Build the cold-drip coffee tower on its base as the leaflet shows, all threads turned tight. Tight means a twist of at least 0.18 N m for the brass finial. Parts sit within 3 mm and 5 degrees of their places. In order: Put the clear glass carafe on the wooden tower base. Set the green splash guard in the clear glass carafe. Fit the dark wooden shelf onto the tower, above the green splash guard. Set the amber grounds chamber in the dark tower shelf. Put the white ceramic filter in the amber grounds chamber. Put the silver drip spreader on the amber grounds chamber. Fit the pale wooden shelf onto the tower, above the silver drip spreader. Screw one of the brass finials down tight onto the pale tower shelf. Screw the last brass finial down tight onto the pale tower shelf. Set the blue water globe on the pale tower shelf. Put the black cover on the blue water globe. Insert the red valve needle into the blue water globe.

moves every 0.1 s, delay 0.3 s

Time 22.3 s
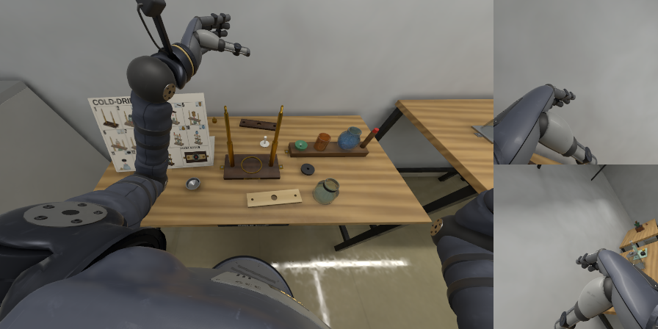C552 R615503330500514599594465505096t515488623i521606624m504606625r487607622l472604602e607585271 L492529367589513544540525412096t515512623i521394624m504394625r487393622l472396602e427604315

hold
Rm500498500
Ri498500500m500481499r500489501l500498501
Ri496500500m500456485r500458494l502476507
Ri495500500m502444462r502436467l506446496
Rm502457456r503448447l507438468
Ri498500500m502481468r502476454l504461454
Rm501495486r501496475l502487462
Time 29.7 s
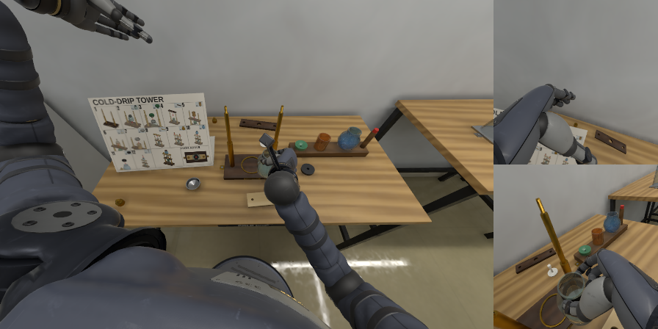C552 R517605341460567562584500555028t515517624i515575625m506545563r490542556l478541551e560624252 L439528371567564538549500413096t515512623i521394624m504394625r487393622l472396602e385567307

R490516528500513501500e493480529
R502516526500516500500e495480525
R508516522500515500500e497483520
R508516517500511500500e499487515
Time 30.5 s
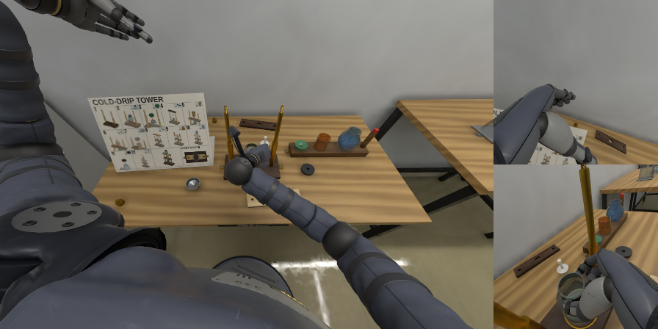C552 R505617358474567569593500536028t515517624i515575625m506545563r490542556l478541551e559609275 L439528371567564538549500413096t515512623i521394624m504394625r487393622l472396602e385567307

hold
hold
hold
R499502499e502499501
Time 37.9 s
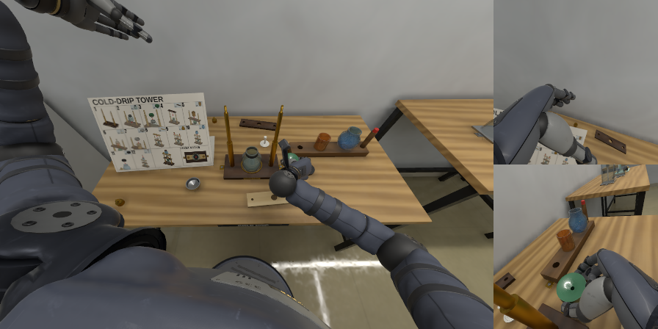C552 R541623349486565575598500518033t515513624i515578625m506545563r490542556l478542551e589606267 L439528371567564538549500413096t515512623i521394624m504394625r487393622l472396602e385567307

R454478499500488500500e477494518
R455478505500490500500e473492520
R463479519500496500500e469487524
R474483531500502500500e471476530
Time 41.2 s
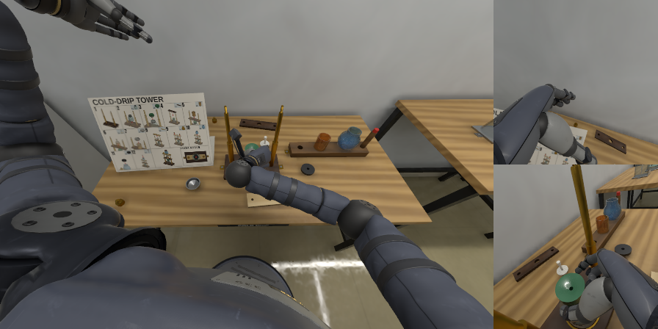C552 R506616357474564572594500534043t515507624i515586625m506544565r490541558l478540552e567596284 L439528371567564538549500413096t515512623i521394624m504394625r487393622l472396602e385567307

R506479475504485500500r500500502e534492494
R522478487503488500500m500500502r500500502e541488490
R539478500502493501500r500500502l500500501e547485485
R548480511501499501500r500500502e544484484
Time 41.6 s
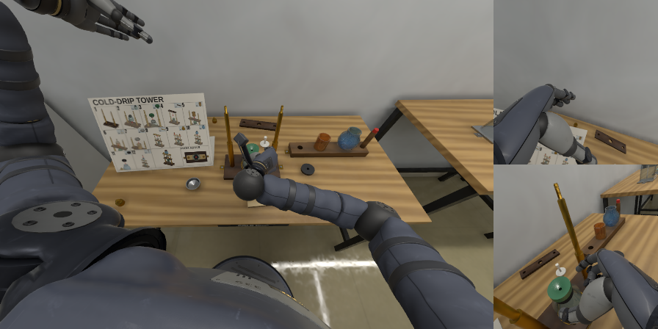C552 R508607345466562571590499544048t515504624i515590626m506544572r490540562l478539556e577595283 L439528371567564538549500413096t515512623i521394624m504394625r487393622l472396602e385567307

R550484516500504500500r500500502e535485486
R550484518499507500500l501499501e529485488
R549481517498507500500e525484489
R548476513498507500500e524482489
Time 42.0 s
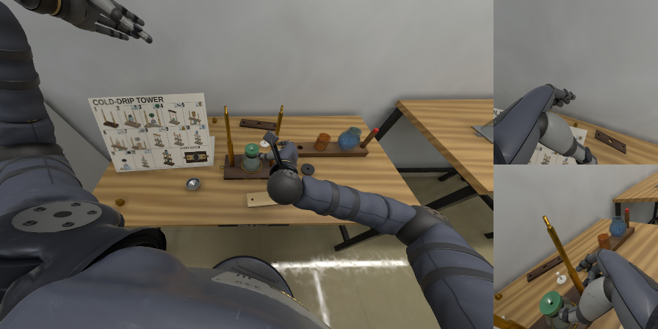C552 R521598344457559569584498554048t515504624i515590626m506544574r490540565l478540558e595589277 L439528371567564538549500413096t515512623i521394624m504394625r487393622l472396602e385567307

R547471508498507500500e522479490
R544466503498506500500e521478490
R540462499499505500500e519478490
R537460495499505499500e519476490
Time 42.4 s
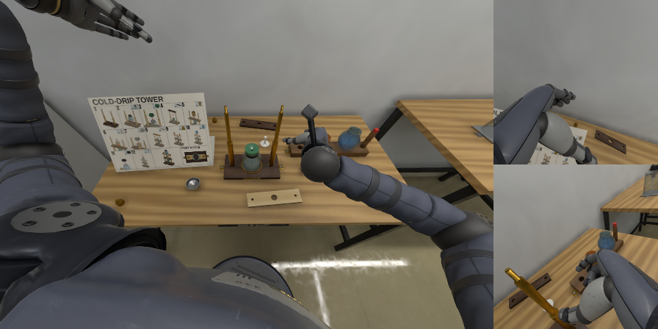C552 R543590351464561571589499545048t515504624i515590626m506544574r490540566l479539559e607582272 L439528371567564538549500413096t515512623i521394624m504394625r487393622l472396602e385567307

R535459492498504499500
R530461491498503499500
R525465491499503500500
R519472492
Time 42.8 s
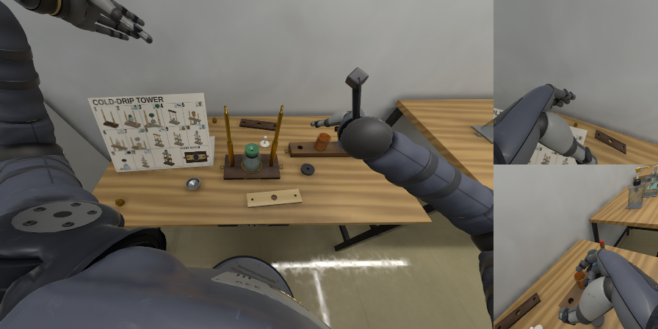C552 R561574351470562572592500538048t515504624i515590626m506544574r490540566l479539559e616572268 L439528371567564538549500413096t515512623i521394624m504394625r487393622l472396602e385567307

R514479494499501500500
R508489496
hold
hold
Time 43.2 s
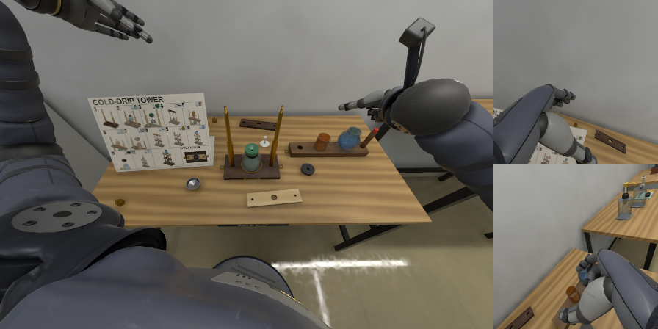C552 R572559347473564572594500535048t515504624i515590626m506544574r490540566l479539559e621565264 L439528371567564538549500413096t515512623i521394624m504394625r487393622l472396602e385567307

hold
B504500502
R500499500 B517500509
B530500517
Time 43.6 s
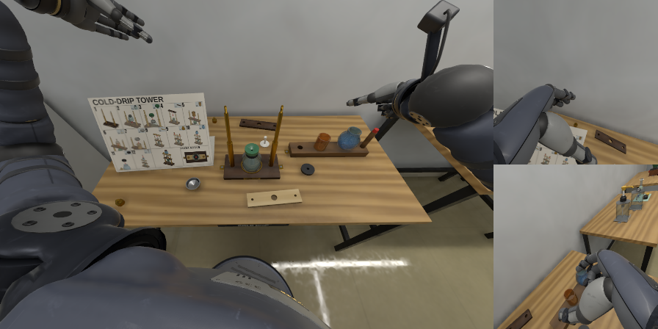C552 R574556346474564572594501534048t515504624i515590626m506544574r490540566l479539559e622563263 L439528371567564538549500413096t515512623i521394624m504394625r487393622l472396602e385567307

B536501520
B531501517
R499500499 B516500509
B503500506
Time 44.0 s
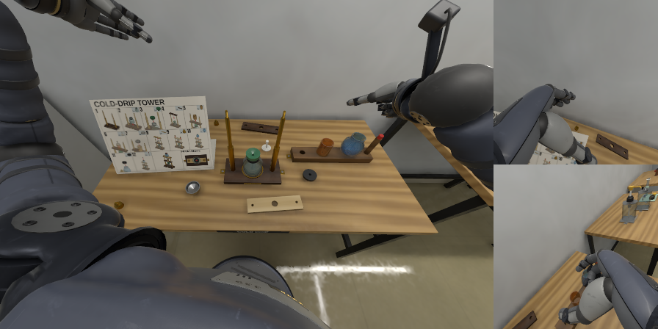C552 R574556346474564572594500534048t515504624i515590626m506544574r490540566l479539559e621563261 L439528371567564538549500413096t515512623i521394624m504394625r487393622l472396602e385567307

B498500514
B499500528
R499501503 B500500541
R498502506 L499503505 B501500551
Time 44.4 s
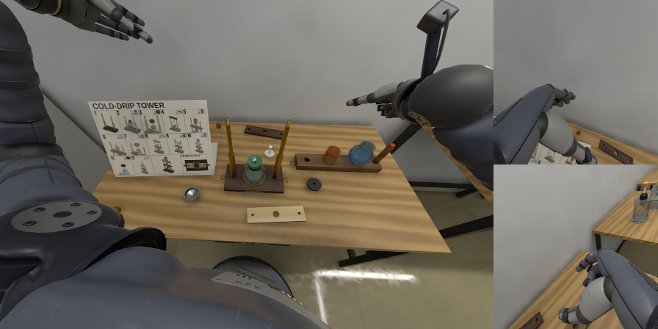C552 R574556346473565572594501534048t515504624i515590626m506544574r490540566l479539559e622563263 L439528371567564538549500413096t515512623i521394624m504394625r487393622l472396602e385567307

L498501500 B500500559
B500500566
R499499498 B500500572
L499499500 B500500576
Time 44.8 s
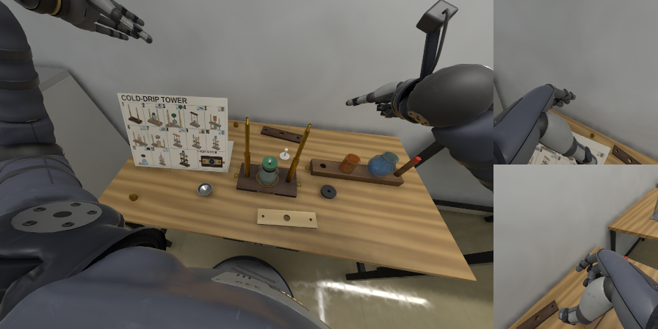C552 R574556346473565572594501534048t515504624i515590626m506544574r490540566l479539559e622563260 L438528370567564538549500413096t515512623i521394624m504394625r487393622l472396602e387567309

B500500578
B500500578
B500500575
B500500571
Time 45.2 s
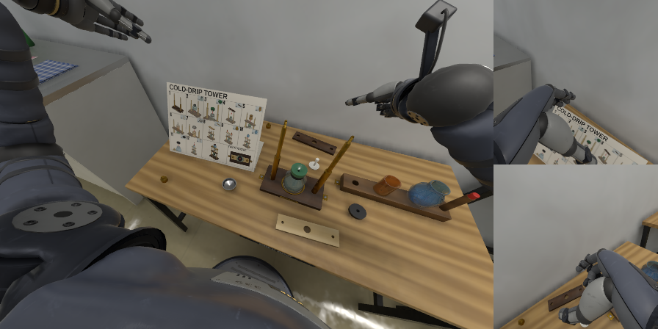C552 R574556347474564572594501534048t515504624i515590626m506544574r490540566l479539559e622563260 L438528370567564538549500413096t515512623i521394624m504394625r487393622l472396602e387567310

L501500500 B500500564
B500500556
B500500547
R501499499 B500500537
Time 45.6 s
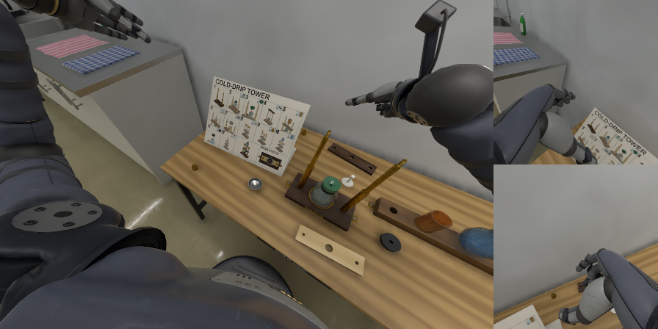C552 R574556347474564572594501534048t515504624i515590626m506544574r490540566l479539559e623563261 L438528370567564538549500413096t515512623i521394624m504394625r487393622l472396602e387567310

L502500500 B500500525
R502500499 B500500512
L503499500
R502501499 L502499500
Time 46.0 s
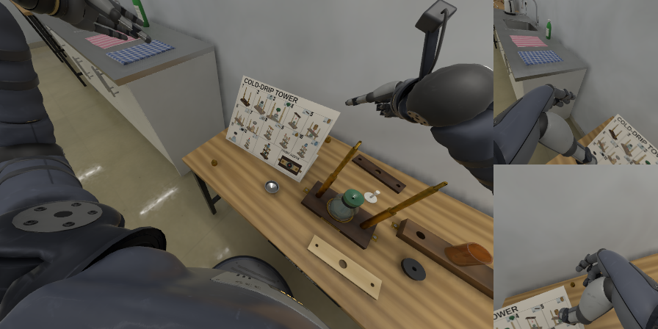C552 R574556347474564572594500534048t515504624i515590626m506544574r490540566l479539559e622563263 L438528370567564538549500413096t515512623i521394624m504394625r487393622l472396602e386567308

R501500499e502497498
hold
hold
hold
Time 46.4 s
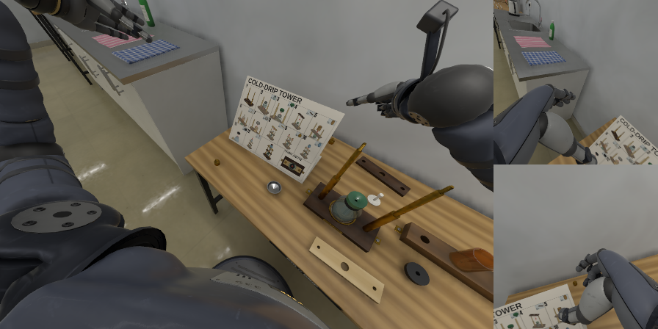C552 R574556346474564572594501534048t515504624i515590626m506544574r490540566l479539559e621563264 L439528371567564538549500413096t515512623i521394624m504394625r487393622l472396602e385567307

R502501500
R511508502496500499500
R522516504492500497500
R531523505489500496500
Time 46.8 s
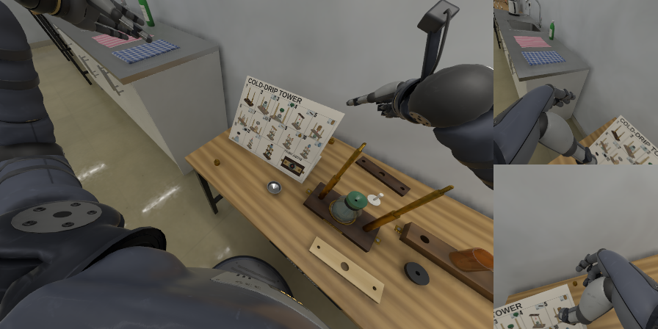C552 R574556346474564572594501534048t515504624i515590626m506544574r490540566l479539559e622562263 L439528371567564538549500413096t515512623i521394624m504394625r487393622l472396602e385567307

R537529506487500495500
R539533506486499495500
R539534505487498495500e508501484
R538535504488497495500e507501485
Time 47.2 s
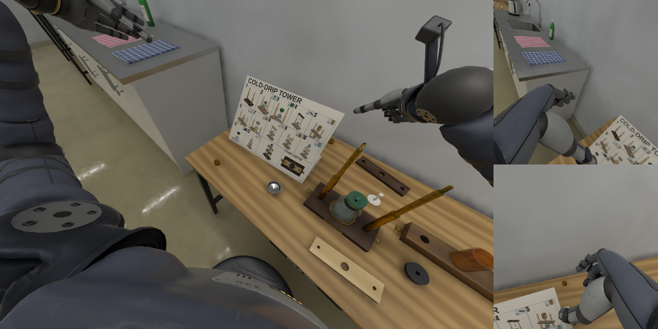C552 R585564348477574563594501534048t515504624i515590626m506544574r490540566l479539559e624563260 L439528371567564538549500413096t515512623i521394624m504394625r487393622l472396602e385567307

R538536502488497495500e505503488
R536538501488496495500e504505489
R535539501489496495500e503505491
R535540501489496495500e502504493
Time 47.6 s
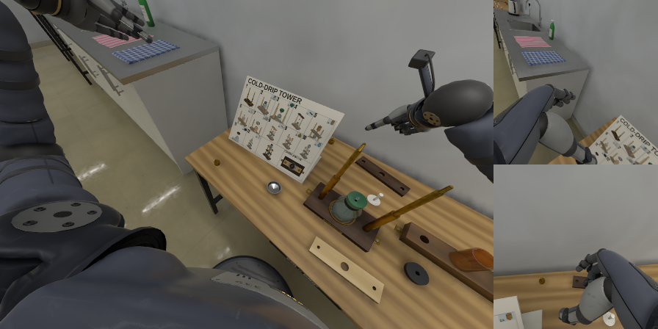C552 R601580349481587546593501537048t515504624i515590626m506544574r490540566l479539559e627564253 L439528371567564538549500413096t515512623i521394624m504394625r487393622l472396602e385567307

R535539501490495494500
R534539500490495494500
R534540500490495494500
R533540501490495494500
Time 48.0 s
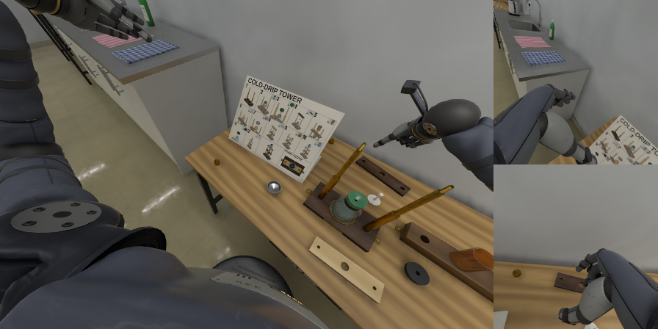C552 R617597349485594529590501543048t515504624i515590626m506544574r490540566l479539559e629566249 L438528371567564538549500413096t515512623i521394624m504394625r487393622l472396602e385567307

R533541500490495494500
R532541500491495494500
R530540500492496494500
R523535500493497495500e494505508
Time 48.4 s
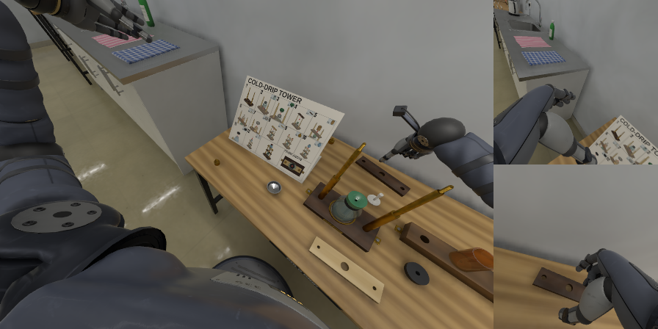C552 R632615349492599513586500550048t515504624i515590626m506544574r490540566l479539559e628569249 L439528371567564538549500413096t515512623i521394624m504394625r487393622l472396602e385567307

R516527500495497496500
R509517500
R504510500
R501504500
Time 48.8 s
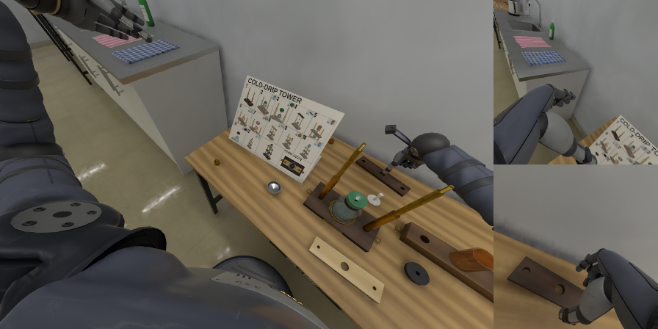C552 R644631348499600501583500555048t515504624i515590626m506544574r490540566l479539559e625573253 L439528371567564538549500413096t515512623i521394624m504394625r487393622l472396602e385567307

R500501500500500500500
hold
hold
R496508502
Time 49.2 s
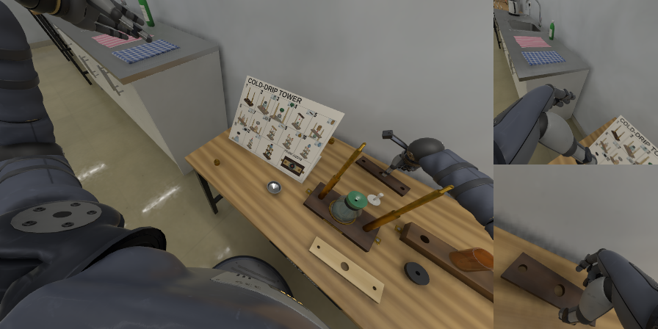C552 R646635348500600500583500556048t515504624i515590626m506544574r490540566l479539559e624574254 L439528371567564538549500413096t515512623i521394624m504394625r487393622l472396602e385567307

R494517504500499500500t500503500i500497500
R495521503t500504500i500496500
R499518501t500504500i500496500
R500513500t500504500i500496500
R500509500t500504500i500496500
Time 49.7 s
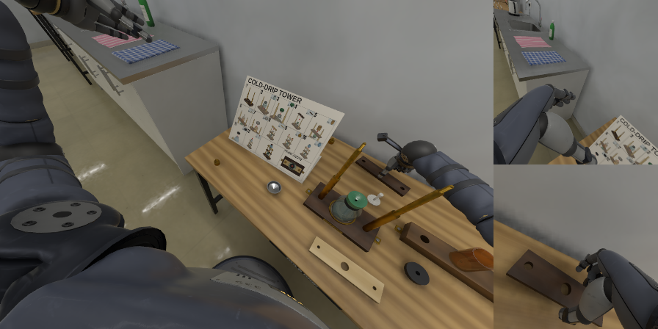C552 R644640349500600500582500557046t515505624i515589626m506544574r490540566l479539559e623576255 L439528371567564538549500413096t515512623i521394624m504394625r487393622l472396602e385567307

Rt500504500i500496500
Rt500504500i500495500
Rt500503500i500495500
Rt500503500i500495500
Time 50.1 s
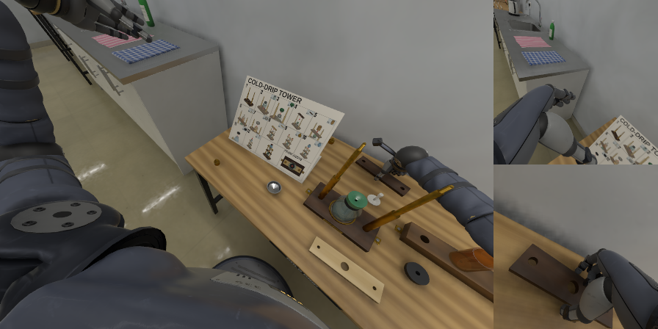C552 R644645350500600500582500557039t515510624i515584625m506544574r490540566l479539559e621579256 L439528371567564538549500413096t515512623i521394624m504394625r487393622l472396602e385567307

Rt500499500i501500500
Rt500509499i501490499m500500499r500500499l500500499
Rt501520497i502479497m500500497r500500497l500500498
Rt502529494i503471494l501500497
R500498500m500500497r500500497
R499487499500501500500t502530493i503470492m500500497r500500497l501501497
R497473500500503500500m500500497r500500497
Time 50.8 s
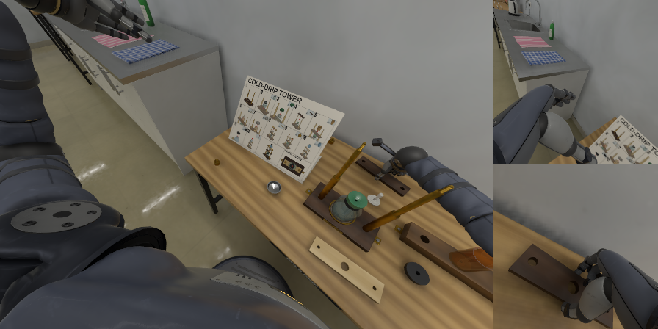C552 R644645350500600500582500557033t515514624i515579625m506544573r490540564l479539558e621579256 L439528371567564538549500413096t515512623i521394624m504394625r487393622l472396602e385567307

R494463500500505500500m500500497r500500497l500500498
R490459500500508500500i505470493m500500497r500500497l500500498e504484503
R486454500500512500500e502483508
R483450500500515500500m500500497r500501497l500501498e500482511
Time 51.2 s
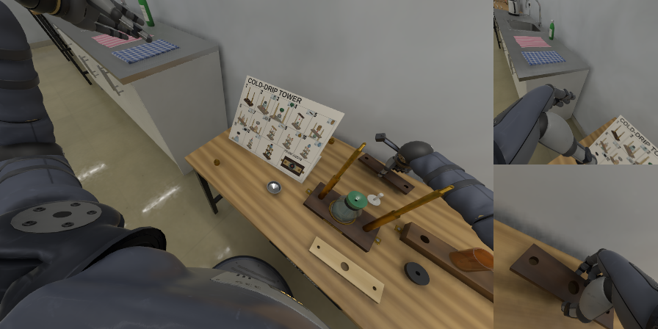C552 R643637349500600500584500555032t515514624i513579625m506544569r490540561l479540555e622577255 L439528371567564538549500413096t515512623i521394624m504394625r487393622l472396602e385567307

R480448500499515500500e497481515
R479447499499515500500m500500497e495481516
R476448497500512500500e496480514
R474450495500507500500t503530493m500501498r499501499l500501499
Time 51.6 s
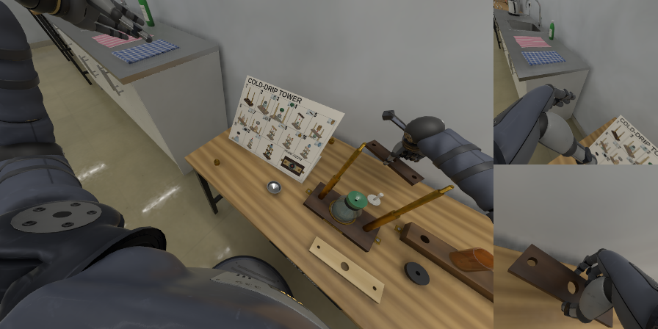C552 R637617349500600501592499538032t515514624i516579625m506544566r490540558l479540552e624570258 L439528371567564538549500413096t515512623i521394624m504394625r487393622l472396602e385567307

R470453492499501501500
R467455489499495501500
R465459487500489500500r500502499
R465463485500485500500
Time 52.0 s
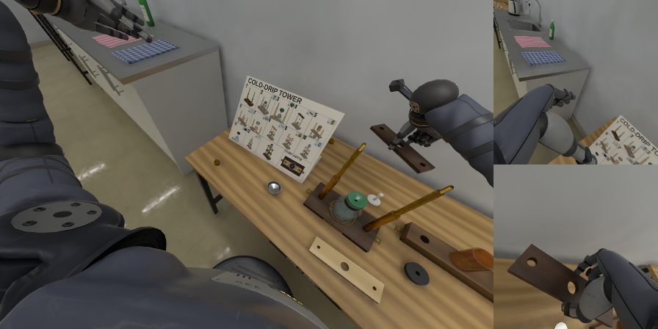C552 R625593347500600500597500525032t515514624i516579625m506545563r490541556l478541551e622560264 L439528371567564538549500413096t515512623i521394624m504394625r487393622l472396602e385567307

R466468484499483500500e507479492
R468473484499481500500e508472490
R469475482499480501500e509474485
R468475478500481501500e508473484
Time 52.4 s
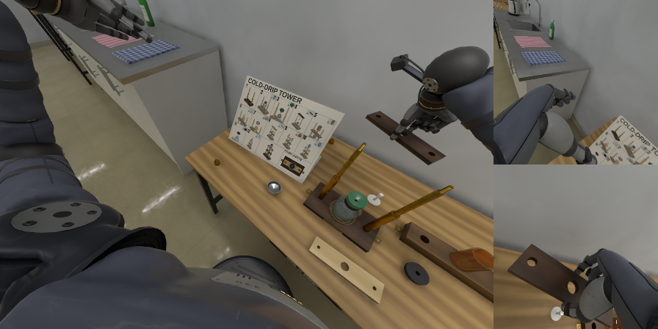C552 R612579342501600501591499541033t515514624i516579625m506545563r490543556l478542551e623556263 L439528371567564538549500413096t515512623i521394624m504394625r487393622l472396602e385567307

R468476471500483500500e508471481
R469476465499485501500e508474479
R474481457499490501500e507473475
R480488453e507474471
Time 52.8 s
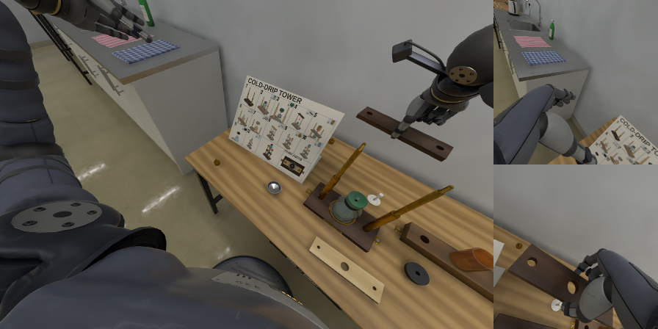C552 R598568333501600501577499564033t515514624i516579625m506545563r490543556l478542551e627545257 L439528371567564538549500413096t515512623i521394624m504394625r487393622l472396602e385567307

R486496457e506480473
R491502467499501501500t504530493e504485478
R495506481
R497507492
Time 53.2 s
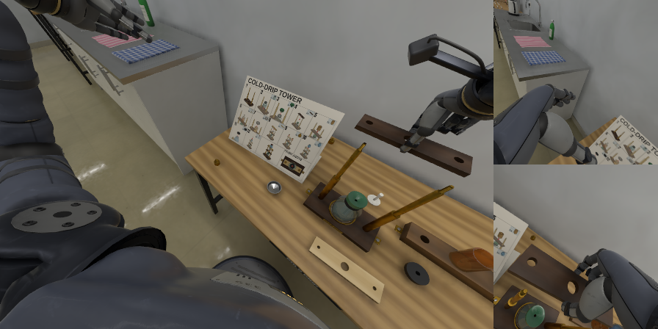C552 R588561315501600501568499573033t515514624i516579625m506545563r490543556l478542551e630533247 L439528371567564538549500413096t515512623i521394624m504394625r487393622l472396602e385567307

R499505498
hold
hold
hold
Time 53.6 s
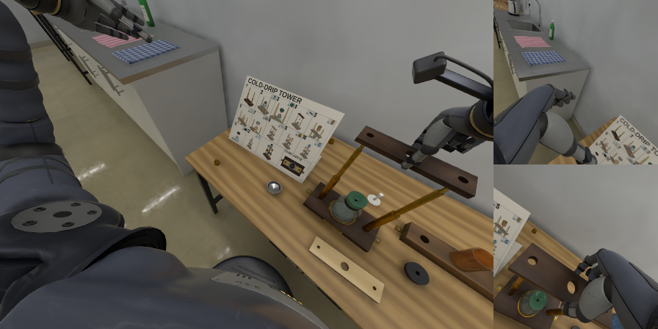C552 R586564307500600500569500572033t516514624i516579625m506545563r490543556l478542551e631530240 L439528371567564538549500413096t515512623i521394624m504394625r487393622l472396602e385567307

R501503500
R501507500500500499500
R501510499
R500510499
R500510500
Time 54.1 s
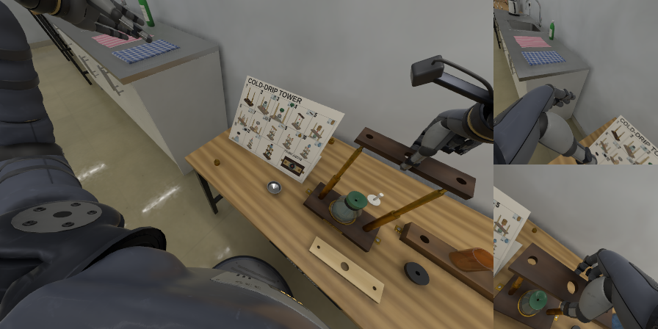C552 R586565307500600500569500572033t516514624i516579625m506545563r490543556l478542551e632531240 L439528371567564538549500413096t515512623i521394624m504394625r487393622l472396602e385567307

R500510500
R500511500
R500512500
R500512500
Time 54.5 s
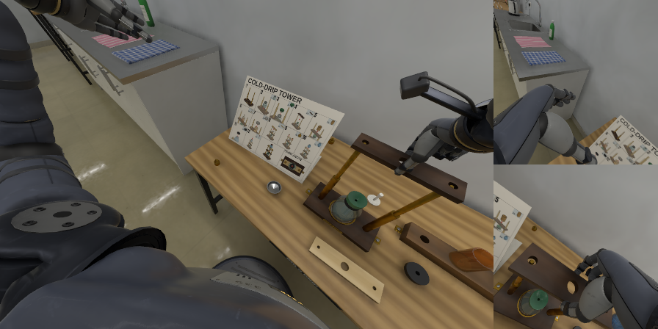C552 R586569307501600500569500572033t516514624i516579625m506545563r490543556l478542551e632532240 L439528371567564538549500413096t515512623i521394624m504394625r487393622l472396602e385567307

R500514500
R500520500
R500526500e502509499
R500531499e501511500
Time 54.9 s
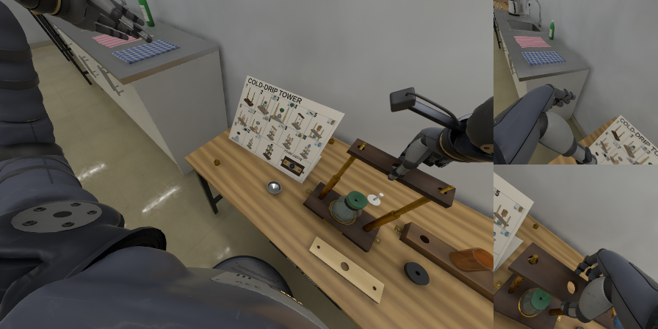C552 R586575307501600500569500572033t516514624i516579625m506545563r490543556l478542551e632535240 L439528371567564538549500413096t515512623i521394624m504394625r487393622l472396602e385567307

R500533499e501514501
R500534500e501513501
R500534500
R500531500
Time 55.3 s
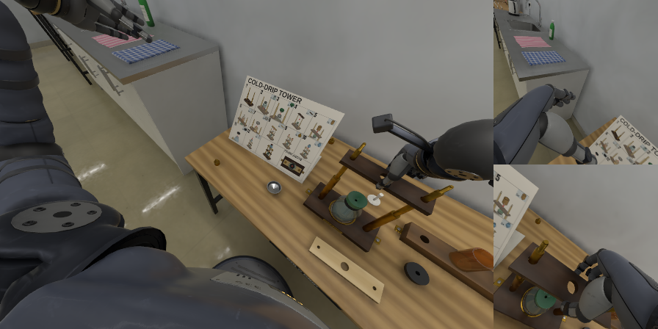C552 R586587307501600500569500572033t516514624i516579625m506545563r490543556l478542551e633539240 L438528371567564538549500413096t515512623i521394624m504394625r487393622l472396602e385567307

R500527500
R500519500
R500512500
hold
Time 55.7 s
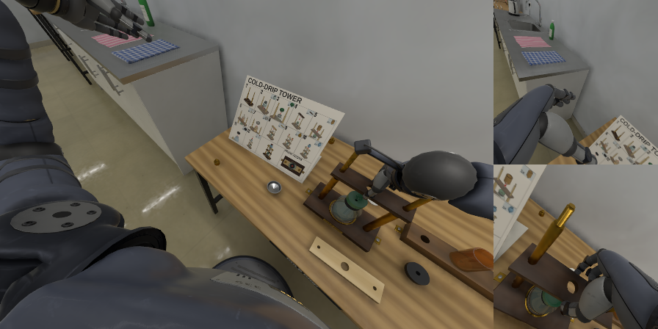C552 R586600307501600500569500572033t516514624i516579625m506545563r490543556l478542551e633545241 L439528371567564538549500413096t515512623i521394624m504394625r487393622l472396602e385567307

hold
hold
Rt501523496i501477496
Rt500508499i500492499
Rt500499500i500501500
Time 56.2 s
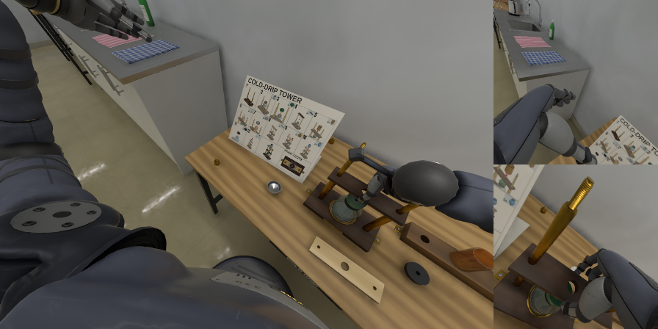C552 R586605307501600500569500572033t516514624i516579625m506545563r490543556l478542551e633548241 L439528371567564538549500413096t515512623i521394624m504394625r487393622l472396602e385567307

Rt501498500i501502500
Rt501497500i501503500
R500499500t500496500i500504500
R500491500t499492500i499507500m500499505r500498504l500499504
R500481500t499495500i499505500m500499506r500499504l500499503
R500474499m500500507r500498507l501498506
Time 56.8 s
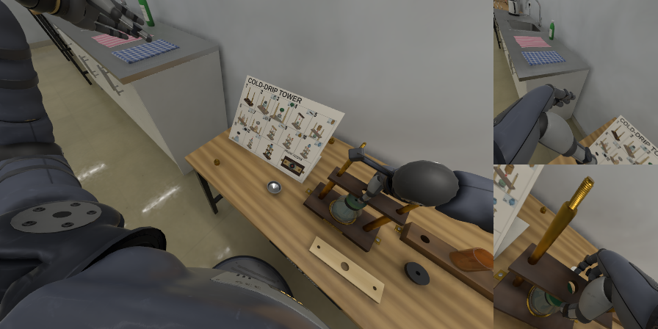C552 R586605307501600500569500572037t517511624i516582625m506545563r490543556l478542551e633548241 L439528371567564538549500413096t515512623i521394624m504394625r487393622l472396602e385567307

R500472499t499500500m500500506l500499503
R500476500m500500505r500500504l500500503
R500481501m500499504r500500502l500500502e499488500
R500488500t500501500r500500502
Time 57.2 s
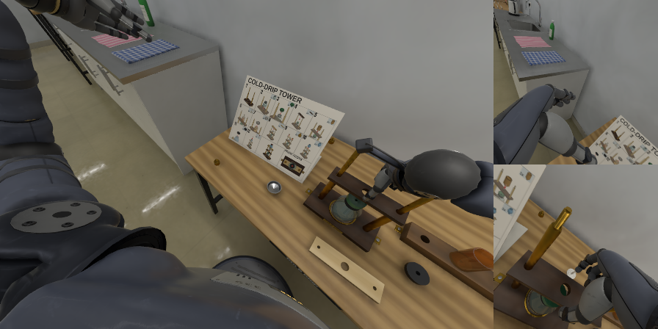C552 R586596307501600500569499572045t516505624i515588626m506544569r490541561l478540556e634545241 L439528371567564538549500413096t515512623i521394624m504394625r487393622l472396602e385567307

R500493500m500500501
R500497500r500500502l501500501
hold
hold
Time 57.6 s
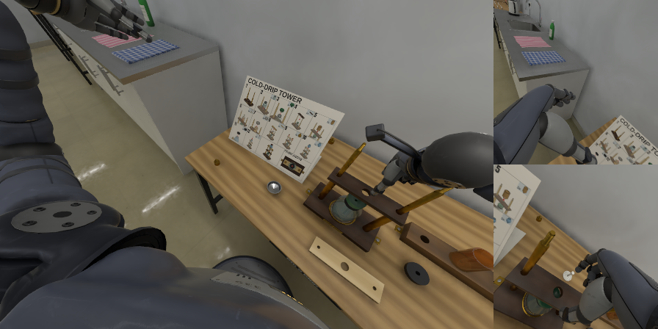C552 R586589307501600500569500572045t515506624i515588626m506543574r490541565l478540558e633541240 L439528371567564538549500413096t515512623i521394624m504394625r487393622l472396602e385567307

L500499500
R500496500e500496500 L500496500e501497500
R500490500l500499501e500490500 L500491500e501492500
R500485499e500484500 L500485499e500485500
R500480499e500480500 L500479499e499479500
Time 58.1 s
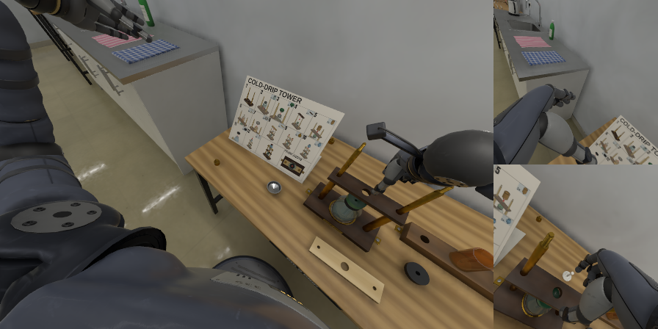C552 R586589307501600500569500572044t515506624i515588626m506544574r490541566l479540559e633541240 L439528371567564538549500413096t515512623i521394624m504394625r487393622l472396602e385567307

R500474500e500477500 L500473500e499473501
R500472500e500476500 L500472500e499472501
R500476500e500478500 L500476500e500476500
R500478500e500478500 L500478500e500478500
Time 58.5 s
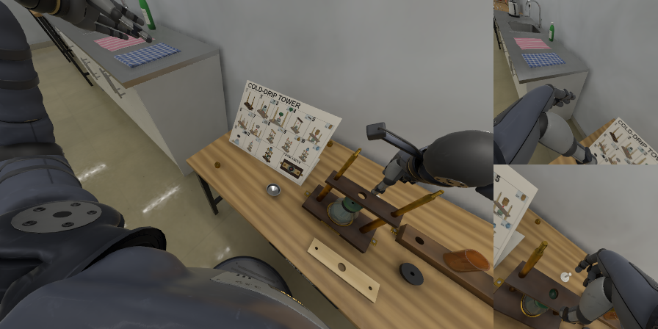C552 R586589307501600500569500572044t515506624i515588626m506544574r490541566l479539560e633541240 L439528371567564538549500413096t515512623i521394624m504394625r487393622l472396602e385567307

R500479500e500478500 L500478500e500479500
R500479500e500479500 L500479500e500479500
R500480500e500480500 L500480500e500480500
R500482500e500481500 L500482500e500482500
